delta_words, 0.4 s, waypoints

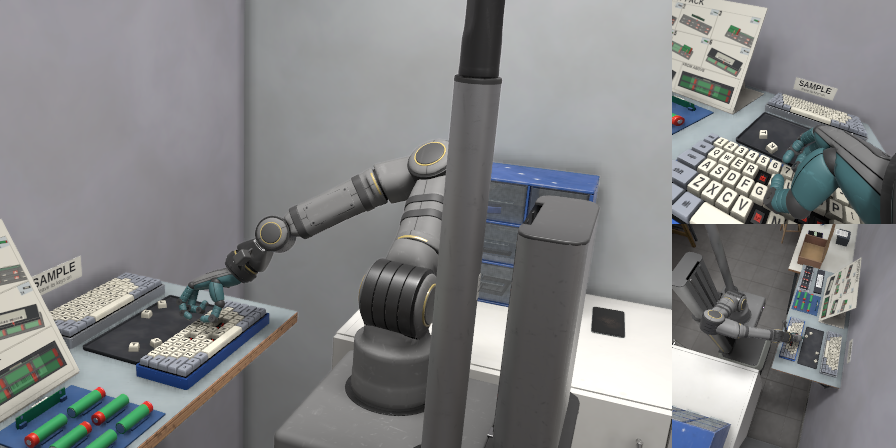R -230 586 1200, -21 85 -48, -90 3 44, 10, tips 15 24 90, 15 56 92, 6 37 62. Base. Camera 635, 1 31 95, 100 -4 0

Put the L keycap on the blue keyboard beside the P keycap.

R left 49 up 4 away 101 tipnear 4 cw 26 tipleft 5 open 1t500499500i500500500m500500500 B500500500
